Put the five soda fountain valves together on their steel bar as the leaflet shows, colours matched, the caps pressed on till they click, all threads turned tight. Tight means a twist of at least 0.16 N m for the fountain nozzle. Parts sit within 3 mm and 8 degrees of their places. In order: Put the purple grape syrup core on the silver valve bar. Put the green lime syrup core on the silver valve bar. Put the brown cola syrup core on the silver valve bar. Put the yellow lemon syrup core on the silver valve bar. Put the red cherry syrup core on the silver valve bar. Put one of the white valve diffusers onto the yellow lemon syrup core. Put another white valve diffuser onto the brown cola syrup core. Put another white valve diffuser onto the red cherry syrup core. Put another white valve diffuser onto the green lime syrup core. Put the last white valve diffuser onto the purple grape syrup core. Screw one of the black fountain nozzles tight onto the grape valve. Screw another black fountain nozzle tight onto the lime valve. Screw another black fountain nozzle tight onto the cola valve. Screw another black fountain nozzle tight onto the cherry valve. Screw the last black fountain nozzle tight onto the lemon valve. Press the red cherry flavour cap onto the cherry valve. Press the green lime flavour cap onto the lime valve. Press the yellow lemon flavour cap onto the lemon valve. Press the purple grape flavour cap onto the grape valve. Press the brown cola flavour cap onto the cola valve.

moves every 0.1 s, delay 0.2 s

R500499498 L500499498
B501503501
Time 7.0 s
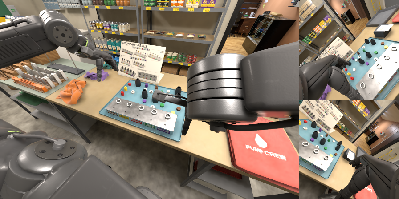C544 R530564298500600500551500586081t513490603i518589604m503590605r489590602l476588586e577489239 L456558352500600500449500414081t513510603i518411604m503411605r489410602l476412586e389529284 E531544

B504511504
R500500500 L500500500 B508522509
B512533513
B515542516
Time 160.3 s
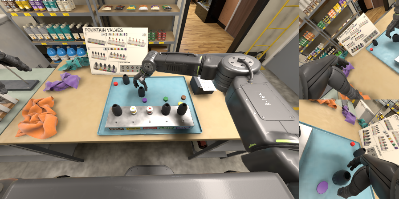C553 R489615358515598489422519560058t513504605i520575606m505573606r492534556l482533550e565552314 L398555312500600500502500400081t513510603i518411604m503411605r489410602l476412586e377525218 E499553

Ri500498500e498504500
R501502499i500502500m500499500
Rt500507500i500499500m500496499r500500499
Rt500501500i500500499m500499500r499500500
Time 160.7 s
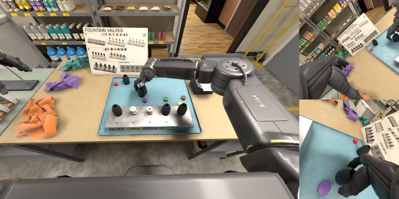C553 R489621359515598489422518560054t513506605i520573606m505572606r492534556l482533550e564555314 L398555312500600500502500400081t513510603i518411604m503411605r489410602l476412586e377525218 E499553

Rt500499500i500498500m500501500r499500500
Rt500501500i501500500m500497500r500500501
Rt500504500i500494500m500495500
Ri500490500m500495500
Rt500504500i500496500m500495500
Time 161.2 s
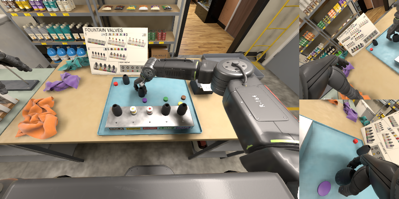C553 R489621359515598489422518560049t513509605i520573606m505569605r491534556l482533550e564556314 L398555312500600500502500400081t513510603i518411604m503411605r489410602l476412586e377525218 E499553

Rt500504500i500495500
Rt500502500i500498500m500499500r500500499
Rt500507499i500495499m500497499r500500498l500500499
R501494499t501514498i499494499m500494498r500500497l500500498
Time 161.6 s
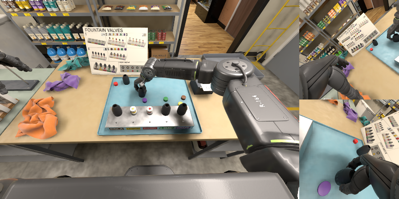C553 R489621359515598489422518560040t513512605i520565606m505565606r492534556l482533550e564556314 L398555312500600500502500400081t513510603i518411604m503411605r489410602l476412586e377525218 E499553

R501487499t501510498i499495499m500495498
R501473499t501511498i499494499m500494499r500500498l501500498
R501460498500497500500r500500498l501500498
R503450492500484500500r500500498
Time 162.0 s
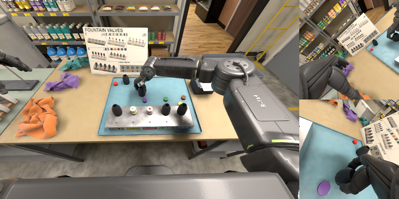C553 R489617358515598489422518560038t513513604i520564605m505564605r492534553l482533548e565554314 L398555312500600500502500400081t513510603i518411604m503411605r489410602l476412586e377525218 E499553

R505446484500468500500t500511498i500493499r500500498l500500498e510480498
R508456477500453500500t500513498m500493498r500500498l500500498
R509470473500444500500t501515498i499492499m500492498r500500498
R509484471499440500500r500500498l500501498e501506499
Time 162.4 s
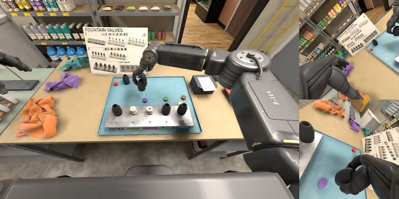C553 R490600355518598495407518533038t513514604i520564605m505564605r492534550l482533545e568547313 L398554312501600500502500400081t513510603i518411604m503411605r489410602l476412586e377525218 E499553

R510492471499439500500r500501498e494495501
R510497470499438500500e489481501
R510498470499438500500t501514498l500501499e485471500
R510499470499438500500t501513498i499493499m500493498r499501499e480466499
